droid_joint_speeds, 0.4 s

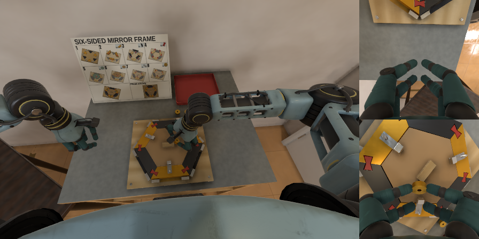R joints 72 38 -95 122 70 -69 45, 350 -22 65, 2 27 -96, 76 62 19, 20, tips 19 -17 109, 19 19 109, -19 14 107, -19 -14 107. L joints 117 84 -124 135 -93 83 -129, 339 291 140, 0 0 -100, -100 -1 0, 7, tips 19 12 131, 19 -11 131, -19 -12 131, -19 11 131. Torso joints 752. Base. Head -5 58. Camera 122 -5 587, 53 -5 -85, -9 -100 0

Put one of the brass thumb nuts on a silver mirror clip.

[0.16, -0.29, -0.36, 0.34, -0.61, -0.01, -1.03, 0.96, 0.000, 0.000, 0.000, 0.000, 0.000, 0.000, 0.000, 0.000, 0.000, 0.000, 0.000, 0.000, 0.00, 0.00, 0.00, 0.00, 0.00, 0.00, 0.00, 0.93, 0.000, 0.000, 0.000, 0.000, 0.000, 0.000, 0.000, 0.000, 0.000, 0.000, 0.000, 0.000, 0.000, 0.000, 0.000, 0.000, 0.00, 0.00]
